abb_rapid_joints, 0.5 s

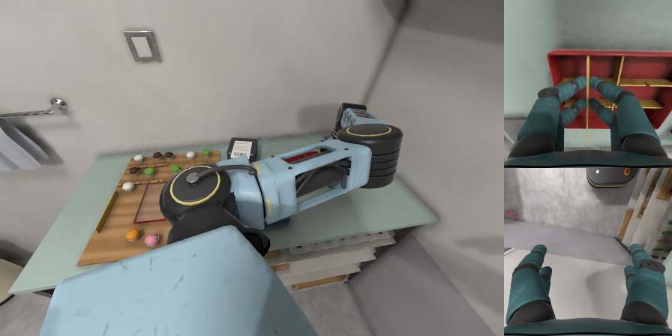R joints 112 47 -97 96 -74 97 140, 484 -205 243, 0 0 -100, 0 100 0, 112, tips 19 -66 131, 19 66 131, -19 66 131, -19 -66 131. L joints 95 -6 110 62 75 72 112, 549 468 61, 1 5 -100, -97 25 0, 0, tips 19 6 131, 19 -7 131, -19 -8 130, -19 6 130. Torso joints 676. Base. Head 70 44. Camera 83 76 559, 25 67 -70, 94 -35 0
T_ROB_R: MoveAbsJ [111.8,46.6,-96.7,96.1,-74.2,97.5,139.7], vmax, fine, tool0;
T_ROB_R: g_MoveTo 111.7;
T_ROB_R: Set_thumb [18.6,-65.8,131.2];
T_ROB_R: Set_index [18.6,65.7,131.2];
T_ROB_R: Set_middle [-18.6,65.7,131.2];
T_ROB_R: Set_ring [-18.6,-65.7,131.2];
T_ROB_L: MoveAbsJ [94.6,-5.5,110.5,61.7,75.1,71.9,112.2], vmax, fine, tool0;
T_ROB_L: g_MoveTo 0.0;
T_ROB_L: Set_thumb [18.6,6.5,130.8];
T_ROB_L: Set_index [18.6,-7.3,131.0];
T_ROB_L: Set_middle [-18.6,-7.6,130.3];
T_ROB_L: Set_ring [-18.6,6.4,130.4];
Set_torso [675.7];
Set_base [0.0,0.0,0.0];
Set_head [69.6,44.2];

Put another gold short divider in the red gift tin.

T_ROB_L: MoveAbsJ [93.9,-2.4,111.3,57.8,75.1,74.2,112.8], vmax, fine, tool0;
T_ROB_L: Set_thumb [18.6,-3.5,126.4];
T_ROB_L: Set_index [18.6,9.5,122.5];
T_ROB_L: Set_middle [-18.6,7.2,123.5];
T_ROB_L: Set_ring [-18.6,-7.8,122.6];
Set_base [0.1,0.0,0.0];
Set_head [69.5,44.2];
